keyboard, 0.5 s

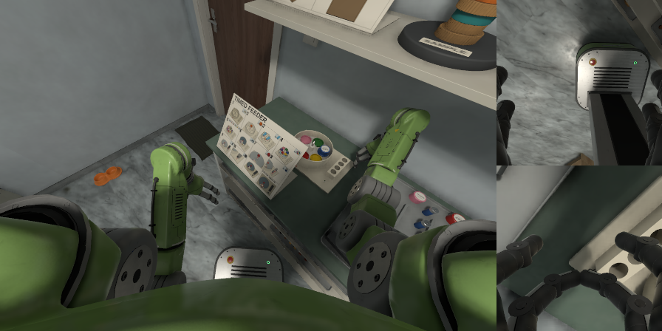R 533 641 412, -1 100 -2, -100 0 5, 66, tips 18 -41 147, 18 41 147, -18 6 140, -18 -5 141. L -195 602 235, 0 100 0, 100 0 -6, 126, tips 18 74 147, 18 -74 147, -18 -74 147, -18 74 147. Base. Camera 731, 0 85 53, 100 0 0

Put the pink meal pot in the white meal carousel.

R> d79 f9 s51 i3 e35 l2 x1
